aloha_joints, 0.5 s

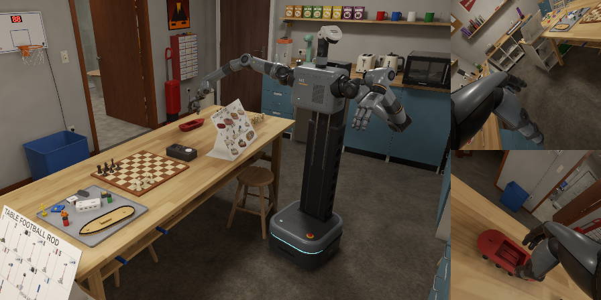R joints 43 105 -103 54 -68 27 -131, 304 -842 132, -2 -2 -100, 11 -99 1, 48, tips 17 14 124, 26 79 125, 6 79 124, -13 40 67. L joints -3 62 43 132 74 -103 20, 418 439 405, 0 0 -100, -100 0 0, 96, tips 17 13 122, 29 -106 123, 6 -107 125, -18 -107 121. Torso joints 714. Base. Camera 1840 1003 914, -65 -64 -42, -70 71 0
[-0.058, 1.075, 0.743, 2.301, 1.286, -1.796, 0.354, 1.00, 0.017, 0.013, 0.122, 0.029, -0.106, 0.123, 0.006, -0.107, 0.125, -0.018, -0.107, 0.121, 0.752, 1.826, -1.799, 0.947, -1.195, 0.476, -2.278, 0.50, 0.017, 0.014, 0.124, 0.026, 0.079, 0.125, 0.006, 0.079, 0.124, -0.013, 0.040, 0.067, 0.714, 0.000, 0.000, 0.000]

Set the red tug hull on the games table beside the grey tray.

[-0.058, 1.075, 0.744, 2.301, 1.286, -1.796, 0.354, 1.00, 0.017, 0.013, 0.122, 0.029, -0.106, 0.123, 0.006, -0.107, 0.125, -0.018, -0.107, 0.121, 0.635, 1.700, -1.810, 0.827, -1.020, 0.388, -2.349, 0.20, 0.018, 0.038, 0.120, 0.025, 0.066, 0.123, 0.006, 0.066, 0.122, -0.013, 0.040, 0.065, 0.714, 0.000, 0.000, 0.000]
